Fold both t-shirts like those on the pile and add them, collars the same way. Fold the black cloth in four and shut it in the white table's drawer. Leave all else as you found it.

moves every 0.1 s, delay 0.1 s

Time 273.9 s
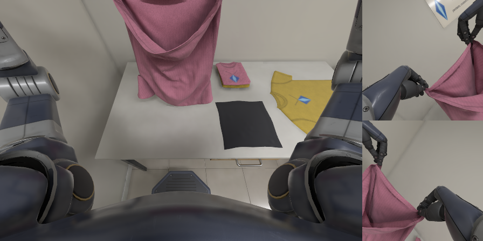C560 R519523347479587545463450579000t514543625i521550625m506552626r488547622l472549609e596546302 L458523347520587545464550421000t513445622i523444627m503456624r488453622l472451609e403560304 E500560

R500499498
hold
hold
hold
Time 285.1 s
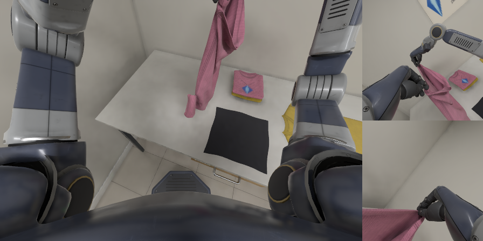C560 R540525388464577553457436564000t513543625i521549625m506552626r488547622l472549609e591567307 L518525331521591537454542422000t514439619i523450626m505459622r488453622l472451609e435536312 E500560

hold
hold
hold
hold
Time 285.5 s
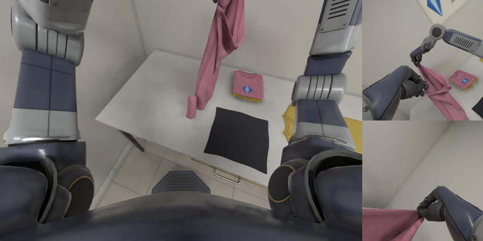C560 R540525388464577553457436564000t513543625i521549625m506552626r488547622l472549609e591567307 L518525331521591537454542422000t514439619i523450626m505459622r488453622l472451609e435536312 E500560

hold
hold
hold
hold
hold
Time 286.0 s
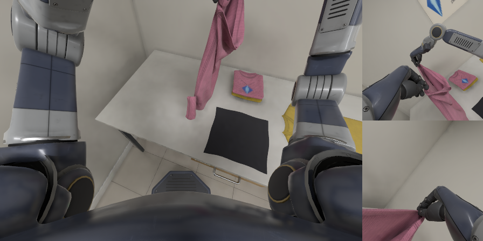C560 R540525388464577553457436564000t513543625i521549625m506552626r488547622l472549609e591567307 L518525331521591537454542422000t514439619i523450626m505459622r488453622l472451609e435536312 E500560

hold
hold
hold
hold
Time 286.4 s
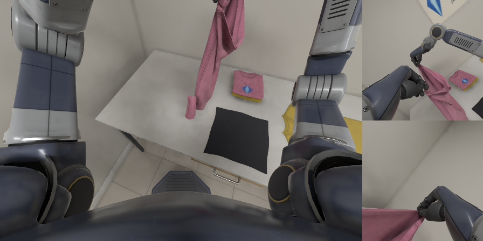C560 R540525388464577553457436564000t513543625i521549625m506552626r488547622l472549609e591567307 L518525331521591537454542422000t514439619i523450626m505459622r488453622l472451609e435536312 E500560

hold
hold
hold
hold
hold
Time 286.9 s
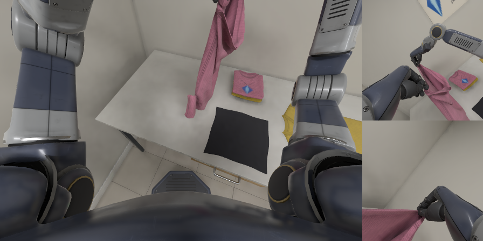C560 R540525388464577553457436564000t513543625i521549625m506552626r488547622l472549609e591567307 L518525331521591537454542422000t514439619i523450626m505459622r488453622l472451609e435536312 E500560

hold
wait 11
R496507500 L496507499
R494515501e501511498 L493516500500499500500
R492518502500499501500 L492519502
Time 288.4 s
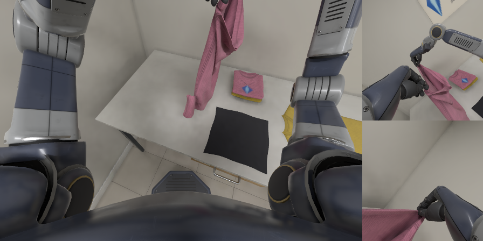C560 R540528388465577553457436564000t513543625i521549625m506552626r488547622l472549609e591568307 L517528331521591537454542422000t514439619i523450626m505459622r488453622l472451609e434537313 E500560

R492517502 L492518502500498499500
R492518502 L493518501
R492518502 L492518501499499500500
R488519503500499499500 L488518502499498501500e486513500
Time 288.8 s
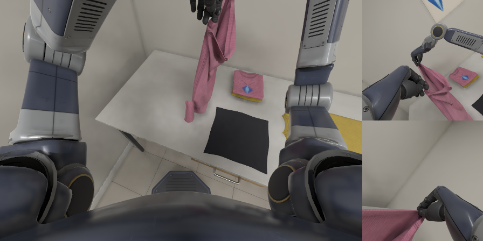C560 R537536390463576553457436563000t513543625i521549625m506552626r488547622l472549609e591574306 L515536332521590537456543421000t514439619i523450626m505459622r488453622l472451609e430543314 E500560

R484519505499499499500 L483519504499497501500e482513498
R481520506498499499500 L481520506499497500500e481515497
R481520506499499499500 L481520506499497500500
R482519506499499499500 L482520505499497501500
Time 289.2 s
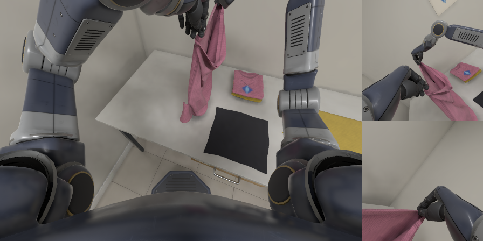C560 R530545392464578551455437564000t513543625i521549625m506552626r488547622l472549609e588579306 L508545335519591536459541419000t514439619i523450626m505459622r488453622l472451609e423549313 E500560

R482519506499499499500 L483520505499497501500
R482520506499499499500 L483520505499497501500
R482520505498499498500 L482520505499497501500
R482519506 L482519505499497500500
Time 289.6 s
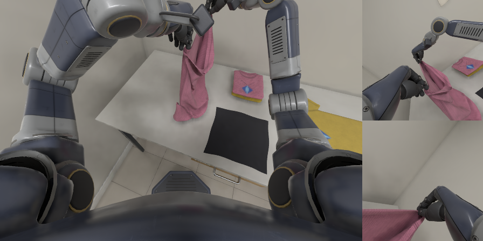C560 R522555395464580549453440565000t513543625i521549625m506552626r488547622l472549609e584583307 L500555338516592536462539416000t514439619i523450626m505459622r488453622l472451609e416557311 E500560

R482519506499498499500 L482519505499497500500
R482520506499498499500 L482520506499497501500
R483519506499499499500e492504502 L482520506499497501500e483516489
R483520505 L483519505499497501500e483515489
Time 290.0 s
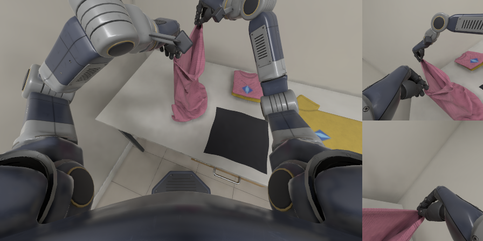C560 R514564398465581546451442565000t513543625i521549625m506552626r488547622l472549609e579586308 L492564341514593535466538414000t514439619i523450626m505459622r488453622l472451609e409565308 E500560

R483519505500499500500 L483519505499497500500e485517488
R482519505 L483519505499497500500
R482519506 L482519505500497501500
R482518506500499500500 L482519506500497500500
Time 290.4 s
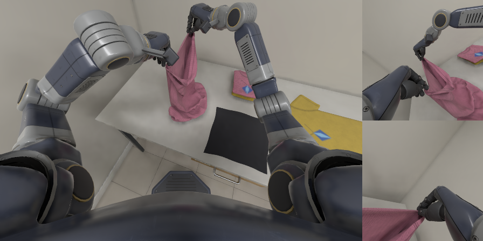C560 R507572401465582545450443565000t513543625i521549625m506552626r488547622l472549609e575589309 L484572344512593534470536412000t514439619i523450626m505459622r488453622l472451609e403572302 E500560

R483518506 L482519506499497500500
R483519505 L483519505499497501500
R483519505501499500500 L483519505499497501500
R483519505 L483518505500497500500e489514483
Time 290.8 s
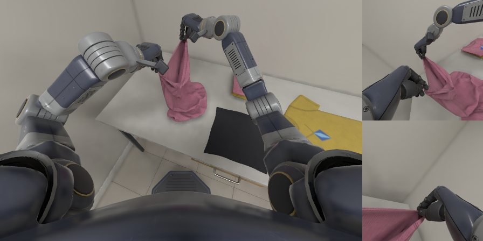C560 R499581404464582545449443564000t513543625i521549625m506552626r488547622l472549609e570592309 L477581347510594534474535410000t514439619i523450626m505459622r488453622l472451609e397580296 E500560

R483519505 L483519505500497500500e489513482
R483519506500499500500 L483519506499497500500
R484517505 L485517505499497500500
R491510503 L491510503
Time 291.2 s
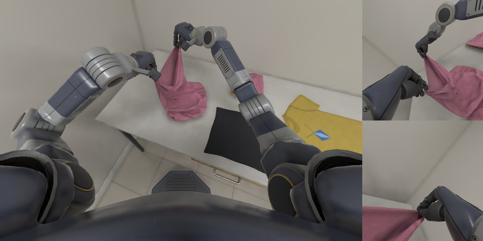C560 R491590407464582544448443564000t513543625i521549625m506552626r488547622l472549609e565594310 L469590350509594533478534409000t514439619i523450626m505459622r488453622l472451609e393587288 E500560

L497503500
R501499498
hold
hold
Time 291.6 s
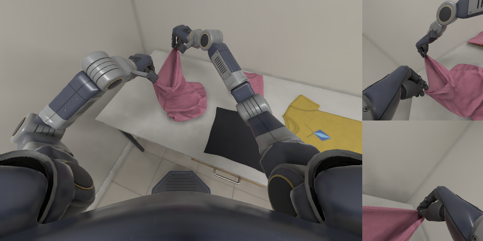C560 R489591408464582544448443564000t513543625i521549625m506552626r488547622l472549609e563594310 L467591350508594533479534408000t514439619i523450626m505459622r488453622l472451609e392589285 E500560

hold
R501499499 L501499499
L502499499
R502498499
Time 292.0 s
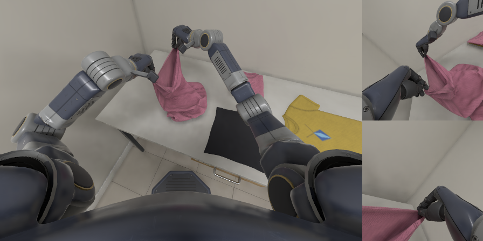C560 R490592408464582544448443564000t513543625i521549625m506552626r488547622l472549609e563594310 L467591350508594533479534408000t514439619i523450626m505459622r488453622l472451609e392589285 E500560

hold
L501499499
hold
hold
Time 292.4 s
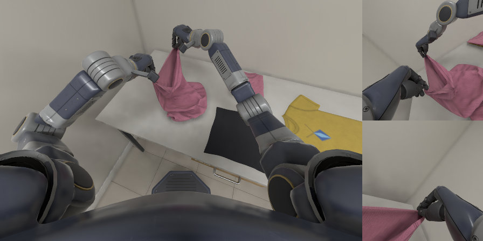C560 R490591408464582544448443564000t513543625i521549625m506552626r488547622l472549609e563594310 L468591350508594533479534408000t514439619i523450626m505459622r488453622l472451609e392589286 E500560

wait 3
R502500498
R505500498 L504499498 B501501502
R508499497500501500500 L507499497500501500500 B502502504
R511499496 L509500497 B503503506
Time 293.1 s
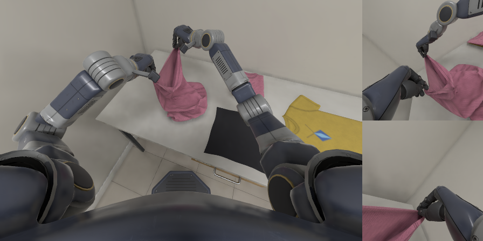C560 R491591408464582544449443564000t513543625i521549625m506552626r488547622l472549609e564594309 L469591350508594533479534409000t514439619i523450626m505459622r488453622l472451609e392589286 E500560

R515500495500502500500 L511500497500502500500 B504504508
R518499494 L514500496 B505505510
R521499493500502500500e515505493 L516499495500503500500 B506506512
R524499492500503500500 L519499494500503500500 B507507513
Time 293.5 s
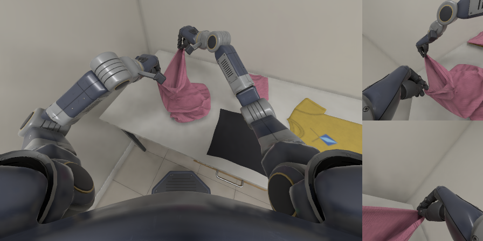C560 R498591406465582545450443565000t513543625i521549625m506552626r488547622l472549609e568597307 L474591349509594533476534409000t514439619i523450626m505459622r488453622l472451609e395589290 E500560

R527499491500503500500 L521499493500503500500 B507508515
R529500490500503500500 L523500493500504500500e511494513 B508508517
R531499488500503500500 L524500492500504500500 B509509518
R533499487500504500500 L526499491500504500500 B510510519
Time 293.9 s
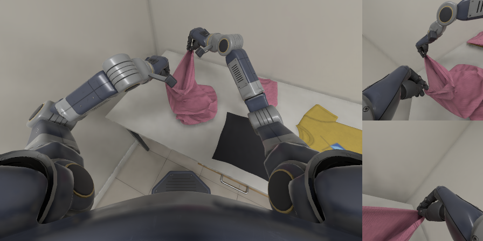C560 R512591401467582547454442568000t513543625i521549625m506552626r488547622l472549609e576602301 L485592346511594532471534411000t514439619i523450626m505459622r488453622l472451609e401586297 E500560

R535500486500504500500 L527499490500504500500 B510511520
R536500485500504500500 L528499489500504500500 B510511522
R537499484500504499500e518508482 L529500488500504500500 B510511522
R538499482500504499500 L530499487500505500500 B511511523
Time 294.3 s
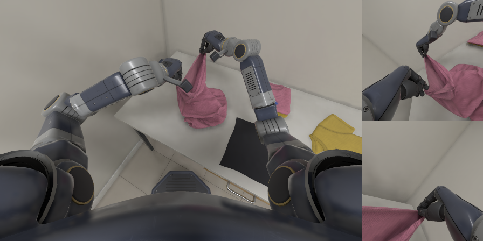C560 R526591396470582550458442570000t513543625i521549625m506552626r488547622l472549609e583606294 L496591343513594531466534412000t514439619i523450626m505459622r488453622l472451609e409585302 E500560

R539499481500505500500 L530499486500505500500e522494514 B512512523
R539500481500505500500 L530500486500505500500e522493513 B512512523
R537500481499504500500 L529500486500505500500e524495512 B511512523
R536499479499504500500 L529499485500505500500e525495511 B511512524
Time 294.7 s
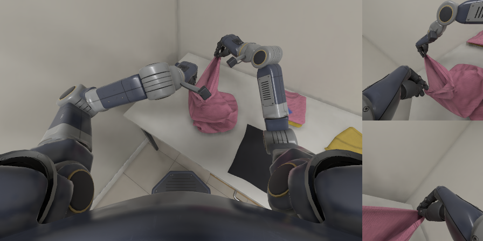C560 R543592388474582552464442573000t513543625i521549625m506552626r488547622l472549609e589610285 L509592337514594530459534415000t514439619i523450626m505459622r488453622l472451609e419583308 E500560

R537499478500504500500 L528499484500504499500 B511512523
R536499479500504500500 L527499484501504499500 B511511522
R534499480500504500500 L526499485500505500500 B511511522
R532499479500504499500 L525499485500505500500 B510510521
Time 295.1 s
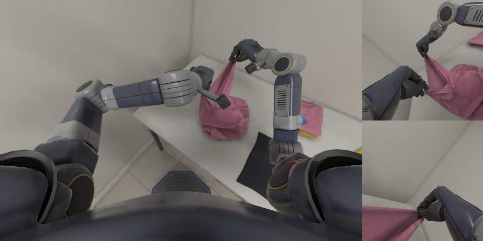C560 R560591380477582553469442575000t513543625i521549625m506552626r488547622l472549609e593614276 L522591331517594530454534418000t514439619i523450626m505459622r488453622l472451609e430581313 E500560

R530500480500504499500 L523500485500504500500e520495505 B509510520
R528499480500504500500 L522500485500504500500 B509510519
R525499481499503500500 L520499486500504500500 B509509518
R522499483499503500500e505501487 L517499487500503499500 B508508516
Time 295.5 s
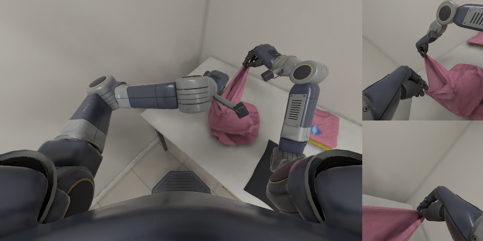C560 R573591372481582555473442577000t513543625i521549625m506552626r488547622l472549609e594618268 L533591325518594528448534421000t514439619i523450626m505459622r488453622l472451609e440579315 E500560

R521499485500503500500e504501487 L516499488500502499500 B507507514
R518499485500502500500 L514499489500503500500 B506506513
R515499487500502500500 L511499490 B506505511
R512499489 L509499492500502500500 B505505509
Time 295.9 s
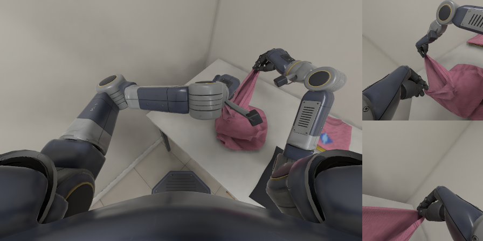C560 R582592365483582555477442578000t513543625i521549625m506552626r488547622l472549609e595619262 L540592321520594527445534423000t514439619i523450626m505459622r488453622l472451609e447578316 E500560

R509499492500501500500 L507499493 B503504507
R506499494 L504499495 B502503505
R503499495 L502499495501501500500 B502501503
R501499497
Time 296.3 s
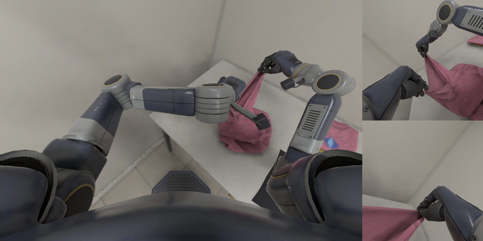C560 R586592362484582555478442579000t513543625i521549625m506552626r488547622l472549609e595620261 L543591319520594527444534424000t514439619i523450626m505459622r488453622l472451609e450578316 E500560

L500500499
hold
hold
hold
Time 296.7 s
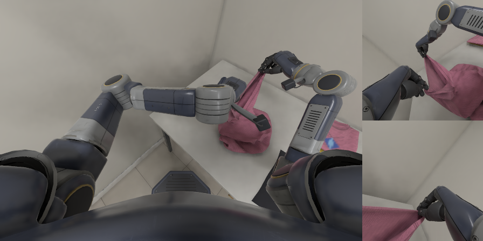C560 R586592362484582555478442579000t513543625i521549625m506552626r488547622l472549609e594620261 L543592319520594528444534425000t514439619i523450626m505459622r488453622l472451609e450578316 E500560

hold
hold
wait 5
R491507506499499499500 L492507506500498500500
R484514514497499499500 L484514514499497501500
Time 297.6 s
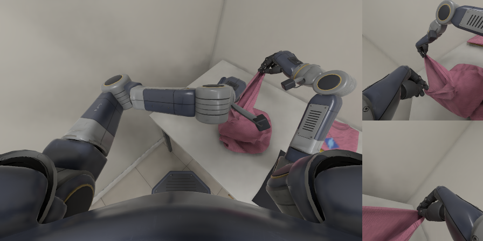C560 R586592362484582555478442579000t513543625i521549625m506552626r488547622l472549609e594620261 L543592319520594527444534425000t514439619i523450626m505459622r488453622l472451609e450578316 E500560

R480517518497499499500 L481517517498496501500
R480516517497498499500 L481517516499496500500
R481517516497498499500 L481517515499496500500
R482516516498499498500 L482517515499496501500e479508496
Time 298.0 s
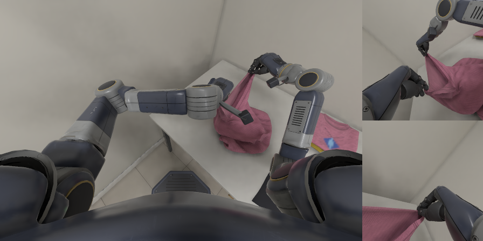C560 R579599369483585551475447581000t513543625i521549625m506552626r488547622l472549609e593620264 L536599325518595527448532421000t514439619i523450626m505459622r488453622l472451609e442583314 E500560

R482516516498499498500 L482517516499496501500
R482516517497498499500t506537481 L482517516498496501500
R481517517497498499500 L482517516498496501500
R481516517497498499500 L482517516499496501500
